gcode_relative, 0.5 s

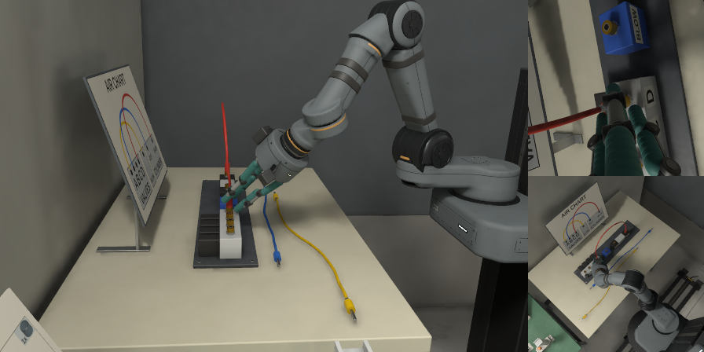R 639 -23 88, 57 -41 -71, -79 -50 -35, 26. Camera 680 993 442, -10 -95 -28, -99 10 3

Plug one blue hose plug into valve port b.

G91 G1 X-31.5 Y7.5 Z15.4 A3.8 B2.1 C-2.1 S30.0
